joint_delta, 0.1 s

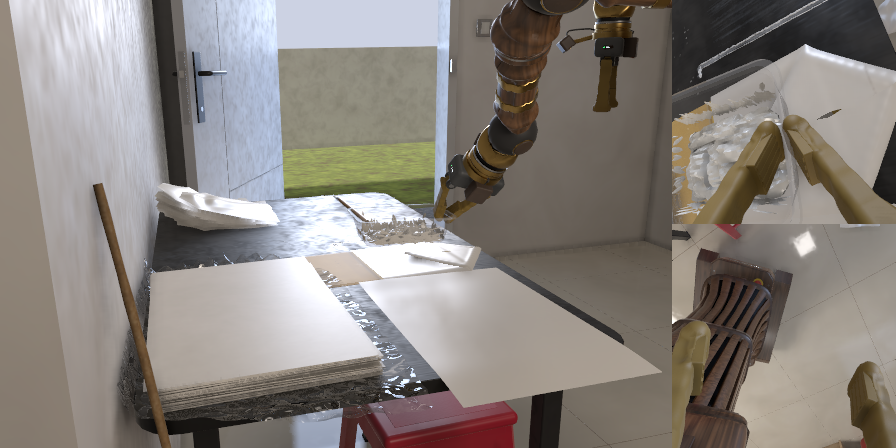R joints 124 46 68 133 109 77 -100, 327 -169 262, 0 0 -100, 0 -100 0, 100. L joints 103 33 43 110 -156 -34 70, 538 134 89, 61 -29 -74, -69 -66 -31, 1. Torso joints 365. Camera 177 1110 345, 50 -83 -26, -86 -51 -2

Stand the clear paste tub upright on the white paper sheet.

R500499500501499500501500 L512601474610445459485499
